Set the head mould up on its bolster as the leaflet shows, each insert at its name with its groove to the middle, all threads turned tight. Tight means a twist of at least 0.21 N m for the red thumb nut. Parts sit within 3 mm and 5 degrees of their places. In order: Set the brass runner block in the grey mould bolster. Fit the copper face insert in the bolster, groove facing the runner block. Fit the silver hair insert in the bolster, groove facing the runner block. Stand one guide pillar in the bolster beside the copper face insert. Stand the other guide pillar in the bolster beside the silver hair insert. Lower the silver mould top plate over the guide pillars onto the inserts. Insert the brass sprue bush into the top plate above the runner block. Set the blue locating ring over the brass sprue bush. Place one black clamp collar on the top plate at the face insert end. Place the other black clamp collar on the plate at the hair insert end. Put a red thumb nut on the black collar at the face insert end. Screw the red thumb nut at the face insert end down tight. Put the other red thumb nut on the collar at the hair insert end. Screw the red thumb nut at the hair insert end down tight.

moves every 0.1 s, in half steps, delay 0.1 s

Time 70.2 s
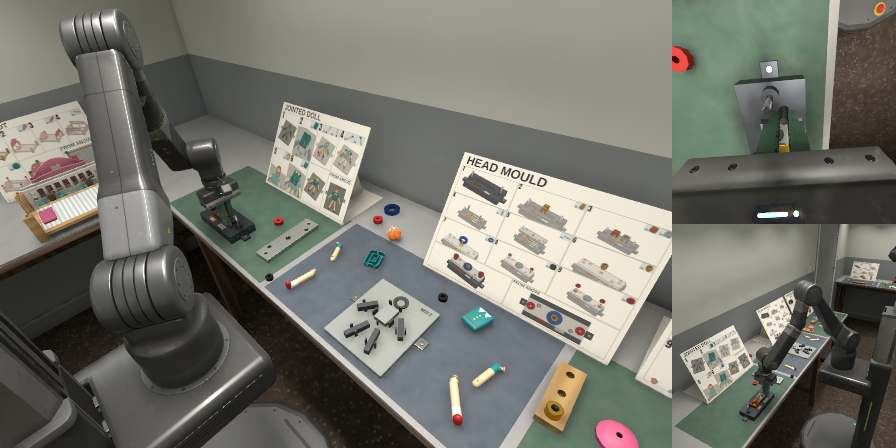C537 R401660471499600499427499431011e397524421

hold
hold
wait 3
R502486496500498500540
R507470495500492500540
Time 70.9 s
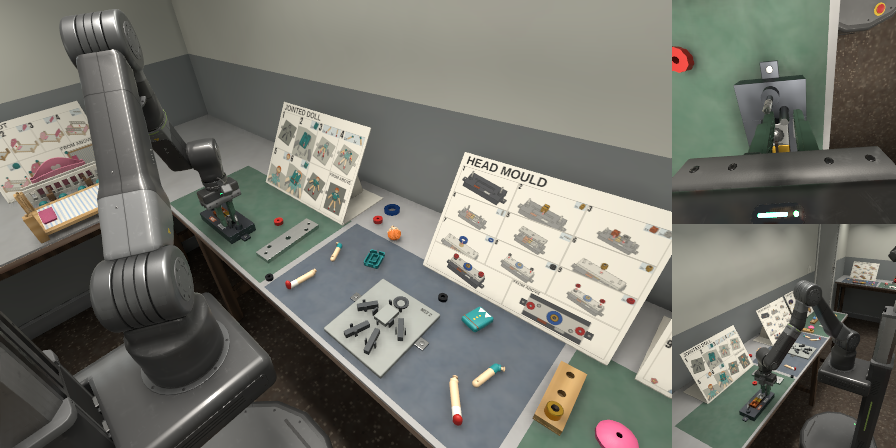C537 R402661471500600499427499431023e397524421

R522450494502478501540
R539438492502462501540
R558444486501444498540
R569462483501432498537
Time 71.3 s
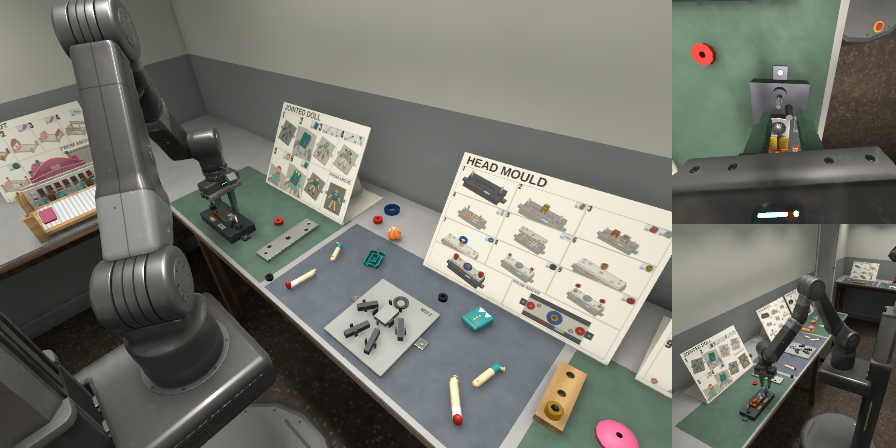C537 R406651470499600500440499420041e401517415

R575482479500428500500
R580498475498426499500
R578508474501426498500
R575516475501426498500
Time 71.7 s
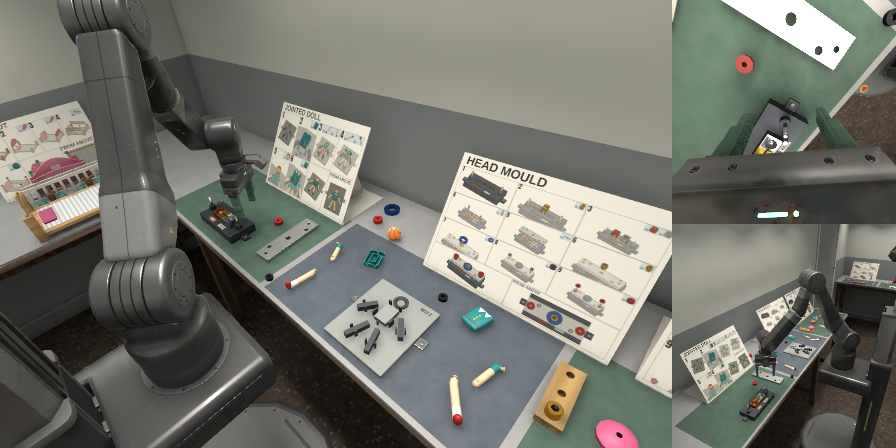C537 R423646465500600500490500400078e410513411

R573524471498426499500
R569530469500426500500
R562534470500432500500
R553534474501442498500
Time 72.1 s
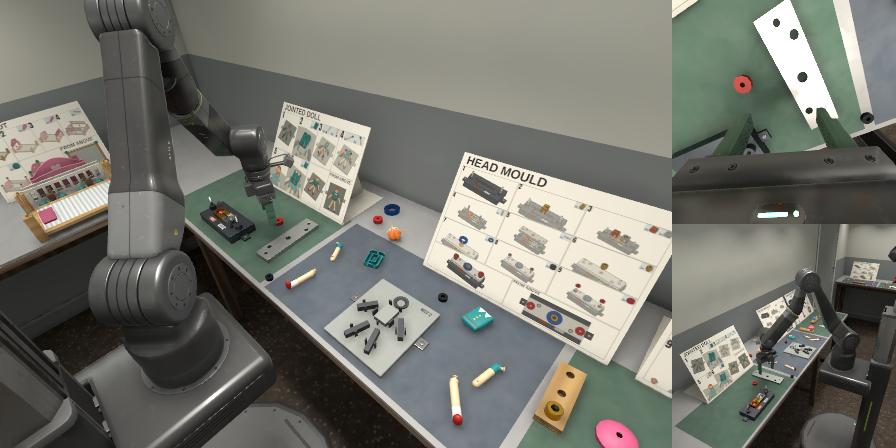C537 R439651460500600500545500411078e419515413

R536526483501458498500
R520518488500476500500
R508510493500490500500
R502502496
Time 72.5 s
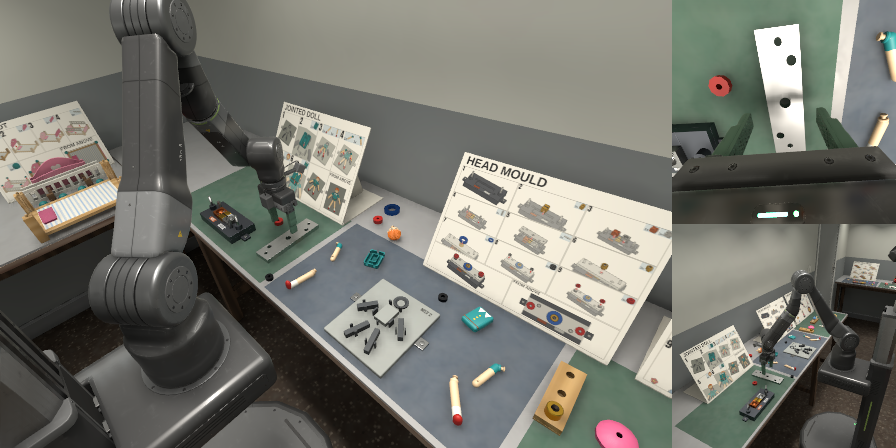C537 R447658456500600500572500430078e425518416

hold
R501498498
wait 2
R499514497
R498532499500498500500
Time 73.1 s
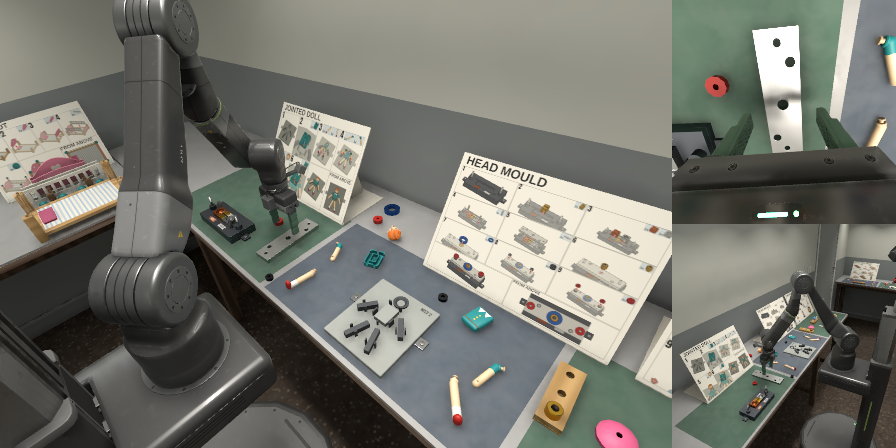C537 R448658456500600500572500431078e425518416

R500548500
R500554500
R499540497
R499522497
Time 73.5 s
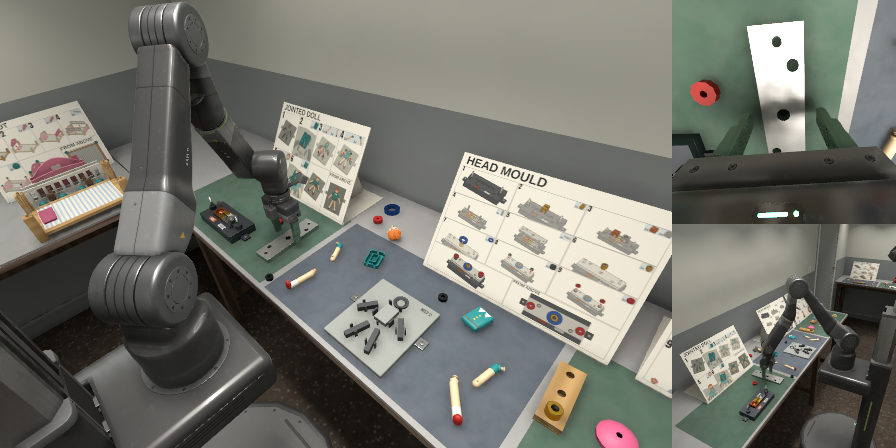C537 R448669456500600500573500432078e427526425

hold
R501500498
R501498498500500500460
R499498497500500500460
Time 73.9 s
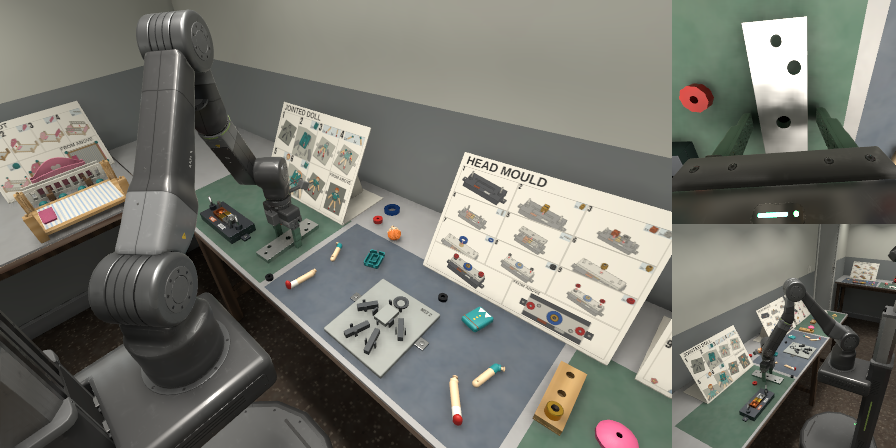C537 R448671456500600500573500432078e427527426

R499498497501500498460
hold
R499498497500500500500
hold
R501498498
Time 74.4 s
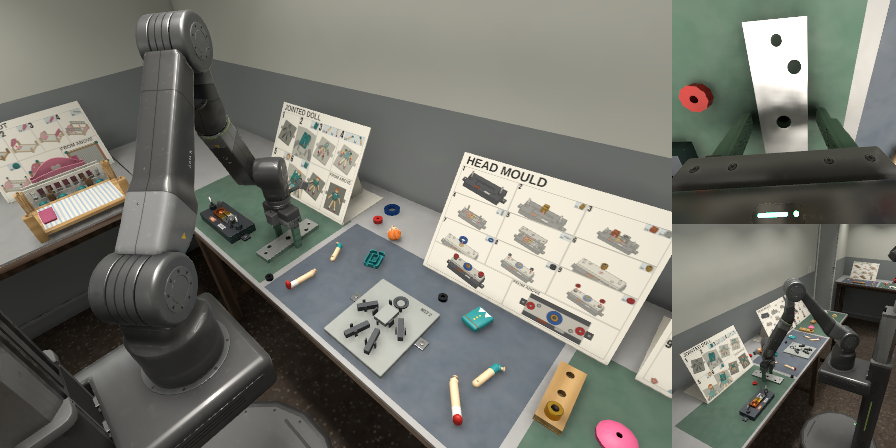C537 R448671456501600500573500432078e426527426

R501498498500500500460
R501498498500500500490
R501498498500500500490
R501498498500500500490
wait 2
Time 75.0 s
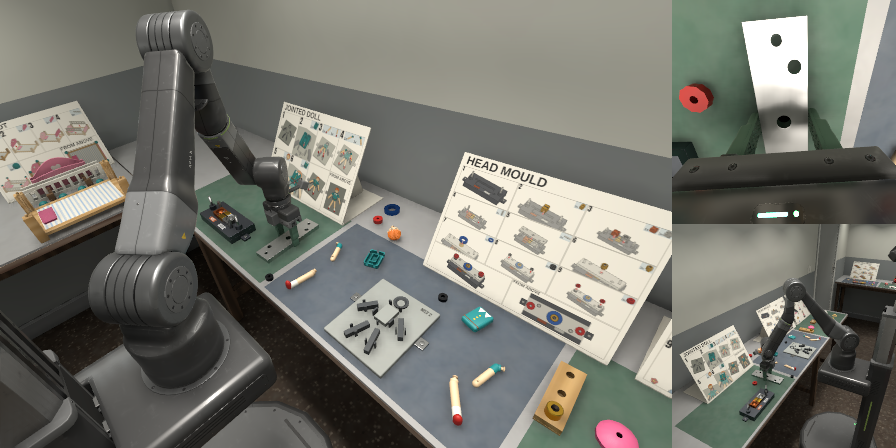C537 R448671456500600500573500432056e427527426

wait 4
R496486500500496500500
R488472505500490500500
R470452513502476501500
R454434522500460500500
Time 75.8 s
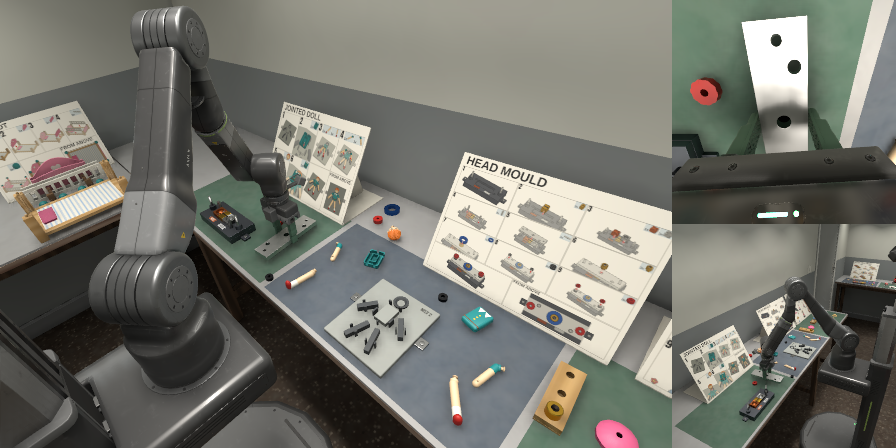C537 R444666458500600500579500439056e424524423

R439426533500444500500
R427430538500436500500
R422444539500434500500
R419458540500434500500
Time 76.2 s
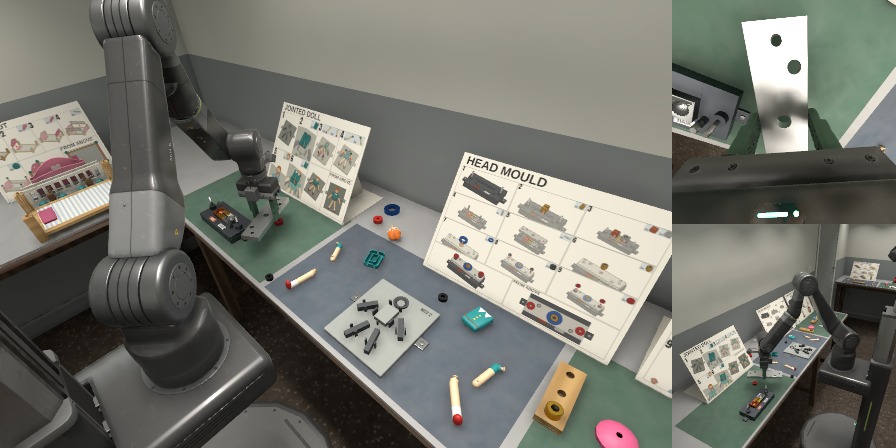C537 R431653465501600500597499475056e416518417

R414476540502432501500
R413486539502432501500
R412490541500434500500
R413490542500434500500
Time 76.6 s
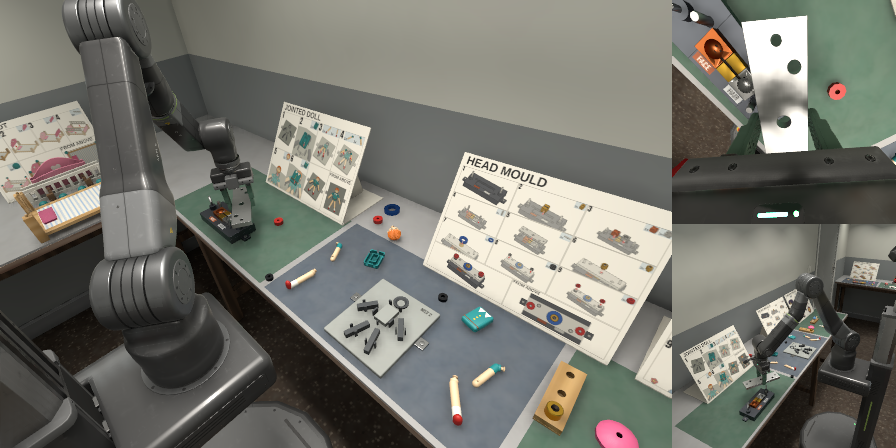C537 R412648474501600500596499527056e405517416

R423494537500440500500
R435500531500450500500
R459504521502466501500
R481506510502484501500
